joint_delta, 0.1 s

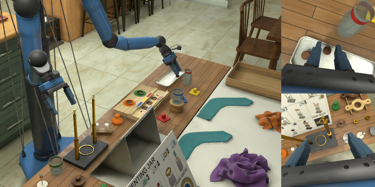R joints 40 -4 143 19 -106 159, 404 -395 275, 60 -8 -80, -13 -99 0, 94. L joints 47 16 73 26 -62 134, 523 565 43, 60 8 -80, 14 -99 0, 34. Torso joints 717. Base. Camera 1251 -1352 1133, -39 75 -53, 88 48 4

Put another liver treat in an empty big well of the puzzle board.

R501500500501500500500 L495508471503523495500 B500500500
